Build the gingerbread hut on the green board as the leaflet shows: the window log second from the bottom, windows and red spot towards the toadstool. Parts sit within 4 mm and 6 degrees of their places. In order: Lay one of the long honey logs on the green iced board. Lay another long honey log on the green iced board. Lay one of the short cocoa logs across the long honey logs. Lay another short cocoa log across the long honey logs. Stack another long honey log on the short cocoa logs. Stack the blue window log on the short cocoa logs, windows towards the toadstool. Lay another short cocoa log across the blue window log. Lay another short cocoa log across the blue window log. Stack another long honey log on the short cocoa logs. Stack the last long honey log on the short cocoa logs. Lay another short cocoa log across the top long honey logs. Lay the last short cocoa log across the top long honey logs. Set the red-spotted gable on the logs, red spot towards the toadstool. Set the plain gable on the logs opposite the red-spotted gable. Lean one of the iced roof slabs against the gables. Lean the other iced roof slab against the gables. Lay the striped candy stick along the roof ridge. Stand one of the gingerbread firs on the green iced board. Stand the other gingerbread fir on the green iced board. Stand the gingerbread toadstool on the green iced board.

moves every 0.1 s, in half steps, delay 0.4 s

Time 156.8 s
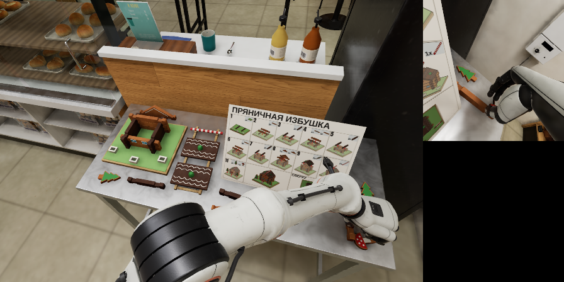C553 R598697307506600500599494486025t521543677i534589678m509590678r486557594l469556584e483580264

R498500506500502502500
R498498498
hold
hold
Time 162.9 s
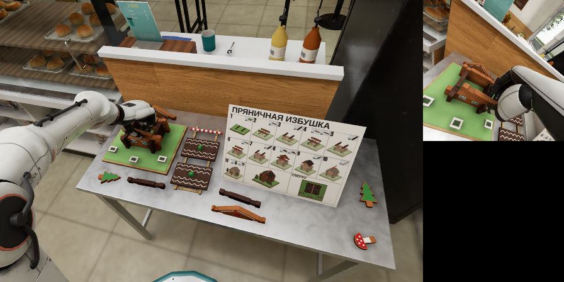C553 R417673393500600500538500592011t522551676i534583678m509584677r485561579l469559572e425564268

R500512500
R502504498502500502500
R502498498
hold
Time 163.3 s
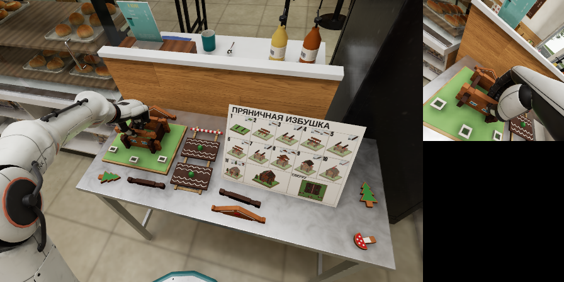C553 R409678398499600500528500596011t522551676i534583678m509584677r485561579l469559572e423567274

hold
Rt502511497m499494498
R502498498
R504498498
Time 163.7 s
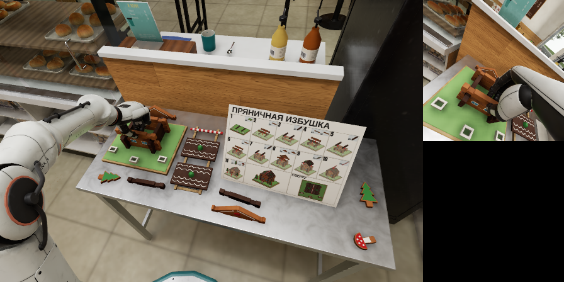C553 R409680398498600501528500596011t522551676i534583678m509584677r485561579l469559572e423567274

hold
hold
Rt502510497m500496498
Rt502509497
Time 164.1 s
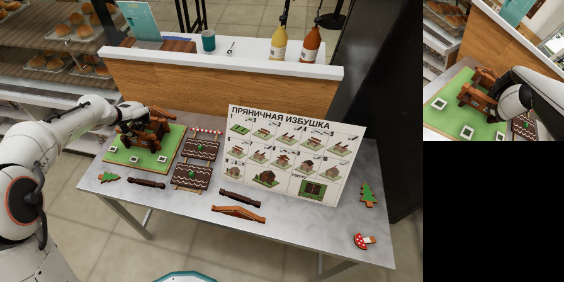C553 R409680398498600501528499596011t522551676i534583678m509583677r485561579l469559572e423567274

R502500498500498498500
R500504496502498498500
R500510496502498498500t501511497m500495498
R502516498502500498500
R502518498
R502514498m499495498
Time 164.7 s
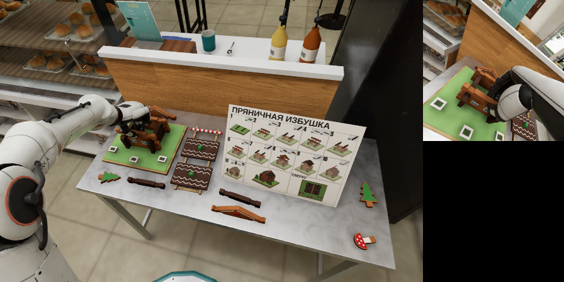C553 R410680398499600501528499596011t522550676i534583678m509583677r485561579l469559572e423567275

R502506498t501506499i499497499m500497499
R502502498t500500499i500499500m501500500
Rt500499500i500501500m500501500
Rt500499500i500502500m500502500
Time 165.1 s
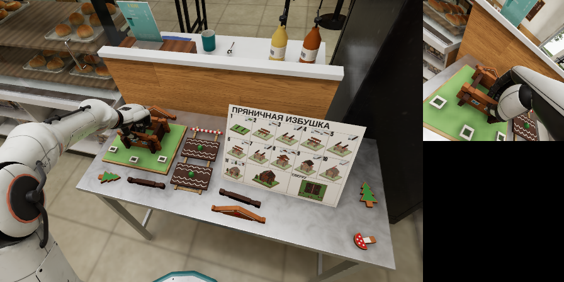C553 R410683398500600502527498596011t522550676i534583678m509583677r485561579l469559572e423568276

Rt500498500i500503500m500502500
Rt500498500i500503500m500503500
Rt500497500i500503500
Rt500497500i500503500m500503500r500500504l500499502
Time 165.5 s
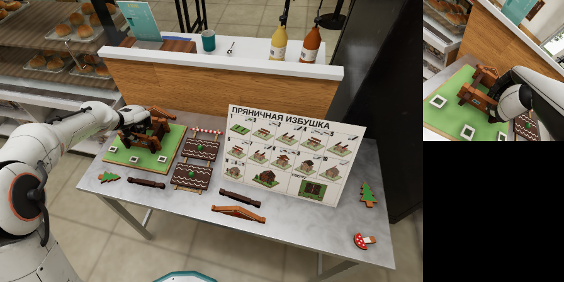C553 R410684398500600502527498596014t522549676i534584678m510584677r485561579l469559572e423568276

Rm500502500r500497508l501497507
Rt500498500r501498505l500498505
Rr501497508l501498508
Rr500498507l501499506
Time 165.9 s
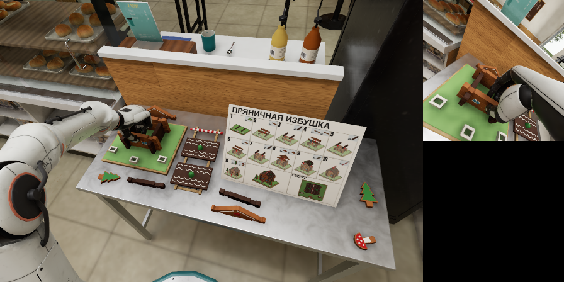C553 R410684398500600502527498596019t522546676i534587678m509587677r485561579l469559572e423568276

Rl501499505
Rr500500503l501500502
hold
R502490498r500500501
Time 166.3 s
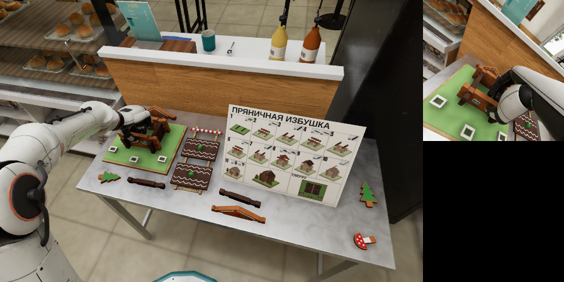C553 R410684398500600502527498596024t521544676i534589678m509589677r486558587l469556579e423568276

R500474498
R502460486t500499500i500501500m500501500
R506458466
R511470442500498500500
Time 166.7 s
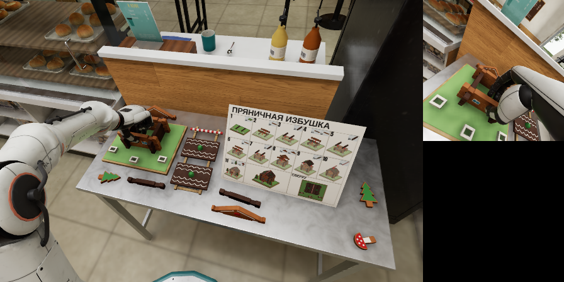C553 R410684398500600502527498596024t521544676i534589678m509589677r486557593l470556584e423568276

R515492418
R519510402498498502500
R519520400496496502500
R519526404
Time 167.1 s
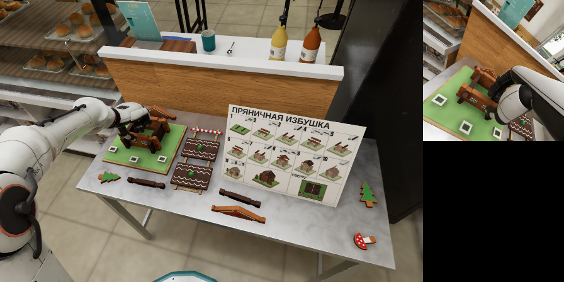C553 R410677394500600503527497596026t521543676i534590678m509590677r486557594l470556584e424565270

R517534406496498500500
R515544416
R513550434496498500500
R509552452496496502500
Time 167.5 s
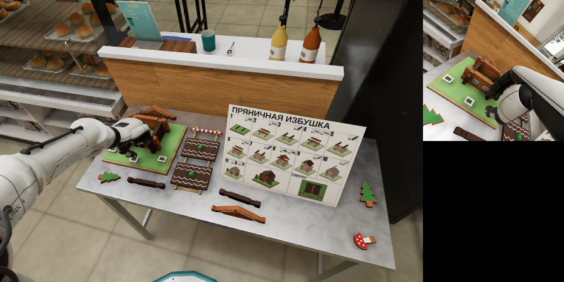C553 R414679373500600502525498597026t521543676i534590678m509590677r486557594l470556584e427560255

R506546474
R504540486
R502530494
R500520498
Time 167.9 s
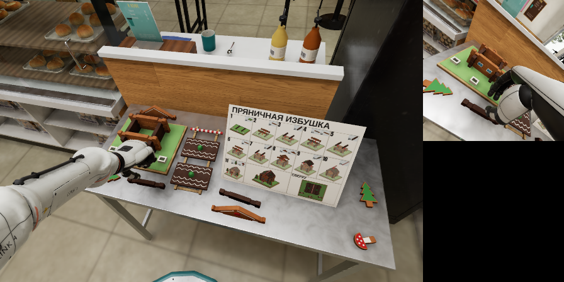C553 R417688357499600501523499597026t521543676i534590678m509590677r486557594l470556584e429558245

hold
R500500498
hold
hold
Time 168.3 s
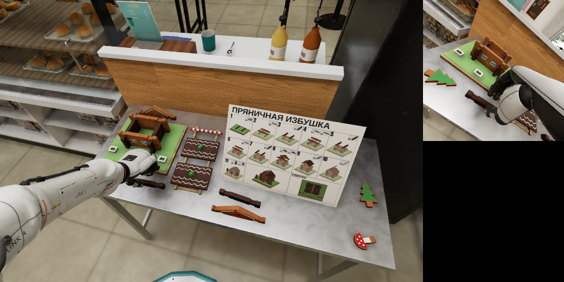C553 R417696354499600500522500597026t521543676i534590678m509590677r486557594l470556584e429559248

R502504500
R502512498500498500500
R500522498
R500528500t500502500i500497500m500498500
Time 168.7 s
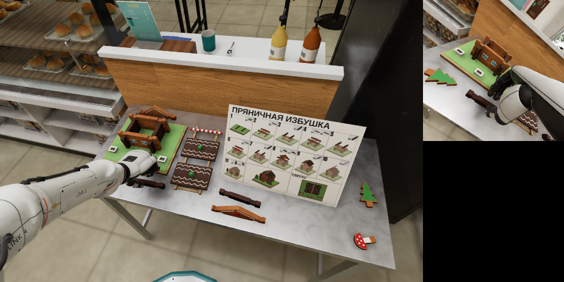C553 R417697354499600500523500597026t521543676i534590678m509590677r486557594l470556584e428559249

R500524500t500504500i500495500m500496500
R502516498i500495500
R502506498t500503500i500495500m500496500
Rt500503500m500496500
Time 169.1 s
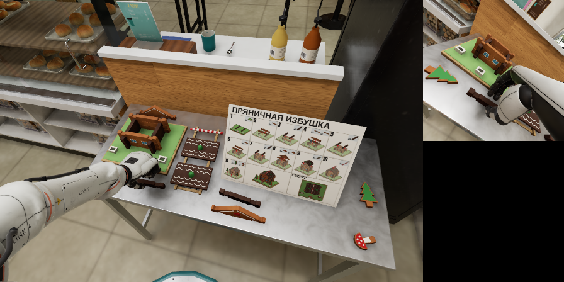C553 R417700354499600500522500598026t521543676i534590678m509590677r486557594l470556584e428559252

hold
Rm499500500
R500496498t500506498i499496499m499498499r500501497l500500498
R502482500t501511497i498494498m499496498r500500496l501500496
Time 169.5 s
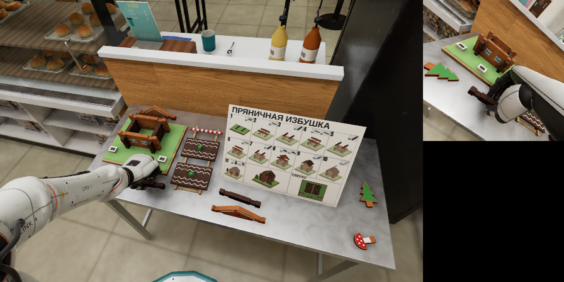C553 R417704354499600500522500598016t521547676i534584678m509585677r486557594l470556584e427560255

R502464500502502498500t501511497i498494498m500495498r500500496l501501496
R502450502502512498500t501511497i499493498m500494498r500500496l501501496
R502446504500520500500r500500496l501501496
R502446512498528500500i499493498r500501496
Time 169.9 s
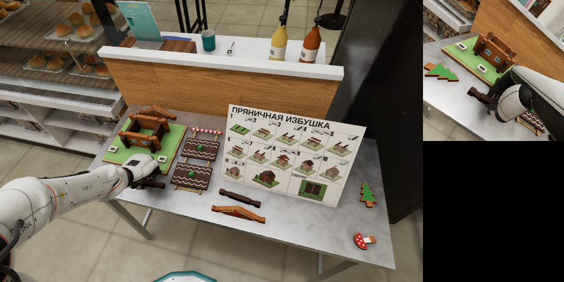C553 R417703354499600500522500598013t521549676i534583678m509584677r486558592l470556583e427560255

R502448516498534500500r500501496l500501497
R502450522498536500500r500501496l500501497
R504454526498538500500t501510497i499494498r499501496l500501497
R504458532498538500500m500496498r499501497l500501497
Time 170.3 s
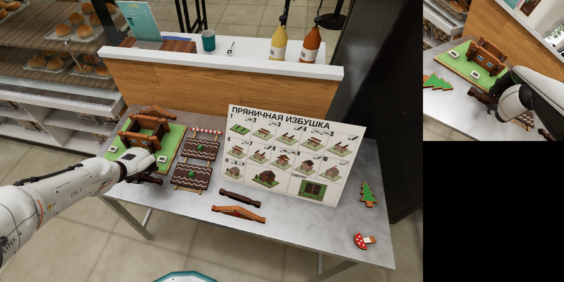C553 R418693355499600501532499595011t521550676i534582678m509583677r486557587l470557578e428559248

R507460538500538500500t501509497r499502498
R509464542500536500500i499495498r500502498l500501499
R509466546500536498500t501509498
R509472548498538498500t502511497i499494498r500502499
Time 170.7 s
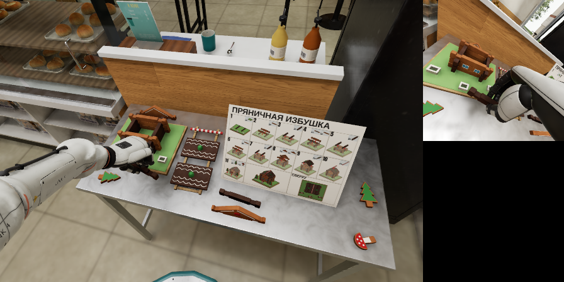C553 R418682360499600501557500582011t521549676i533582678m509583677r486558582l470558574e428559247

R509476550500538498500t502512497m499495498
R509478550500536500500
R509478552500536500500
R511482552500536498500
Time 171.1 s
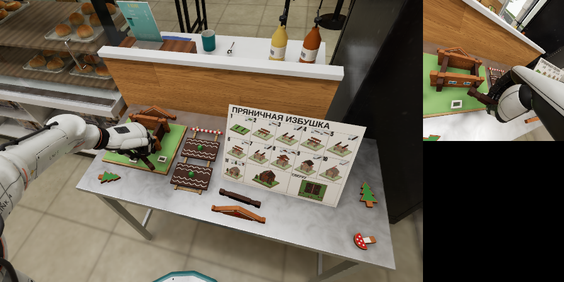C553 R420674370499600501578500563011t521549676i533582678m509583677r486560580l469559572e425560256

R511486552500536498500t501510497m500495498
R511488552502538500500
R511488552502536500500
R511492552500536500500
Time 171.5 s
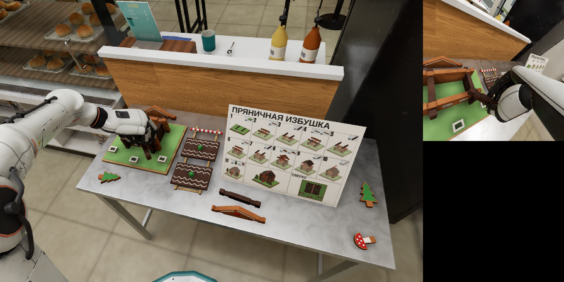C553 R421670381500600501592500539011t521550676i534582678m508583677r486561580l469559572e421565269

R511496552500536500500
R511506552502536500500
R511514550502536500500
R509526538500532500500t501509497m500496498
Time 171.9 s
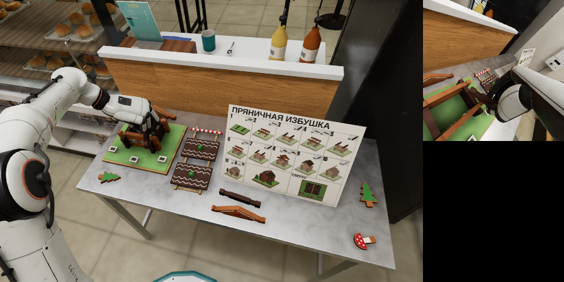C553 R423667393500600501599500511011t521550676i534582678m509583677r486561580l469559572e417574285

R506532526500526500500
R504532514502518500500
R504524504t501511497m500495498
R502512498t502512497
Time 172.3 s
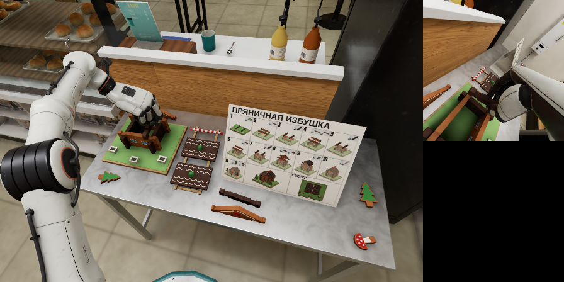C553 R425669404501600501599500483011t521550676i534582678m509583677r486561580l469559572e415589302

R502502498
hold
hold
R502504498500504498500t501511497
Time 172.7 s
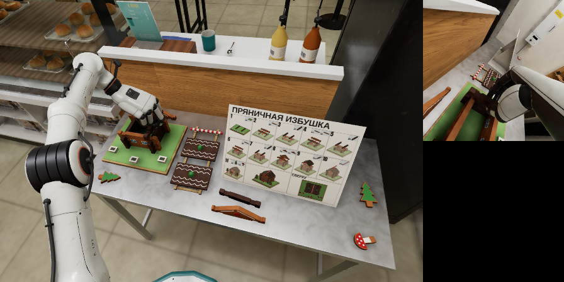C553 R426676407501600501596499473011t521549676i534582678m509582677r486561580l469559572e414600310

R500512498498506496500
R500518498498504496500t501510497
R502518498m499496498
R504514498i499495499m499496499
R502510498t501507498i499496499m500497499
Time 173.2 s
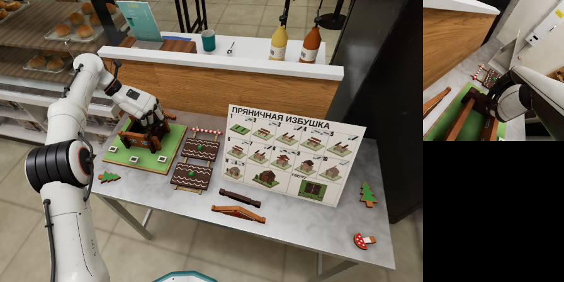C553 R426676407501600501596499472011t521549676i534582678m509583677r486561580l469559572e414600310

Rt500502499i500498499m500499499
Rt500499500i500500499m501500500
Rt500499500i500501500m500501500
Rt500499500i500502500m500502500
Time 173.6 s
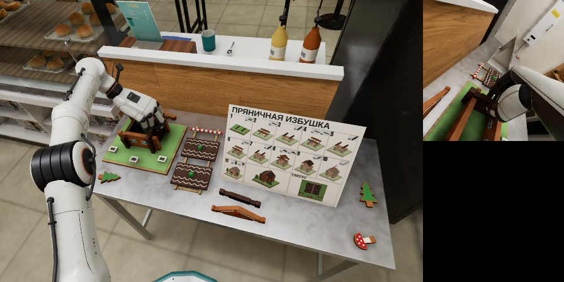C553 R426680407503600500595497470011t521549676i534582678m509583677r486561580l469559572e413603311

Rt500498500i500503500m500503500
Rt500496500i500504500m500504500
Rt500497500i500505500r500499502l500499502
Rm500503500r500500505l500500504
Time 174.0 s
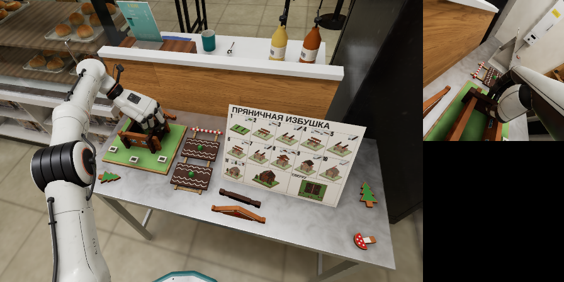C553 R426681407503600500595497470014t521548676i534583678m509584677r486561580l469559572e413603312

Rr500497508l500499505
Rr500499504l501497507
Rr500496506l501497506
Rr500497505l501498504
